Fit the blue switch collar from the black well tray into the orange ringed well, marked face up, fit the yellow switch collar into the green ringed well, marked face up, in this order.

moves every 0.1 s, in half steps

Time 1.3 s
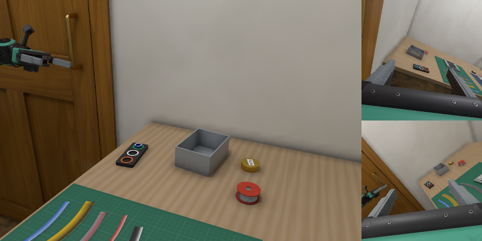C524 R410537322561507579572538442110e289557296 L402553480591507460463475411110e260549485

R498498500 L498498500500500500491
L510502490502500502500
L529510473507502505478
L550516457510504510500
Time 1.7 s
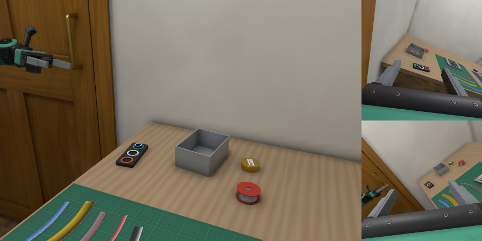C524 R410537322561507579572538442110e289557296 L406554476591511459463477410087e263550488

L566522443513506514486e572528530
L571524440515506513500e586544492
L573524440515506515492
L576524443515506515500
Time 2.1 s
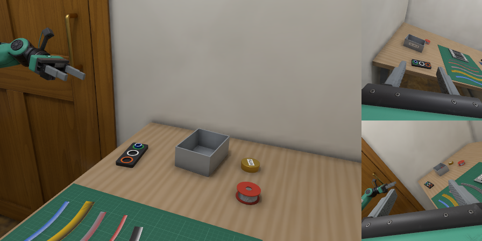C524 R410537322561507579572538442110e289557296 L424560462587525457461482410065e281558489

L577526447517506515500
L580530453518506517500
L581530458520506518497
L584530462521506520500e618518457
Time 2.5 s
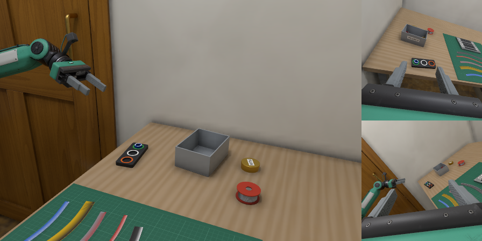C524 R410537322561507579572538442110e289557296 L442567452580542458458490410062e305565480

L584532464521506520500e618512438
L579536467521508520500e610502440
L571538469520508518500
L564544472520506516500
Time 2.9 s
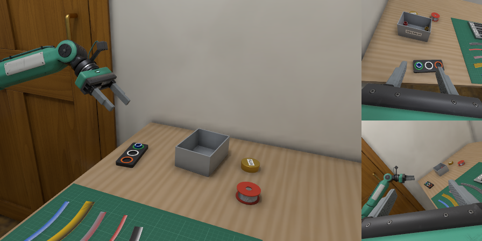C524 R410537322561507579572538442110e289557296 L460576444570560461454496412062e329566470

L553554479515504515497
L539554482513504512497
L526546486510504508500
L512530491505502505500
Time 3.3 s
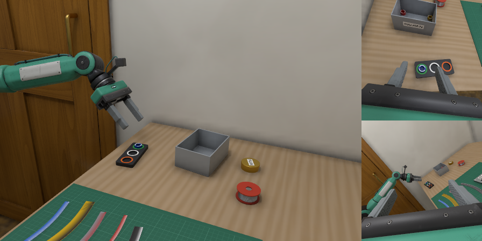C524 R410537322561507579572538442110e289557296 L468587440563569464451500413059e341564467

hold
hold
L498496502500500500500
L498498502500500500489
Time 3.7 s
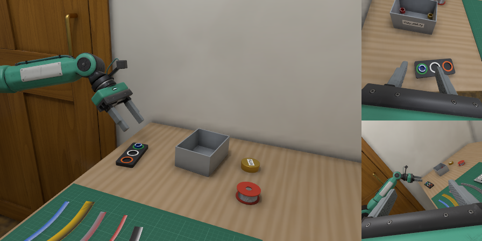C524 R410537322561507579572538442110e289557296 L469588440563569464451500413059e342563467

L503510495
L512526487500500500483e513496495
L515536483e517496492
L513536485502500500500e516496488
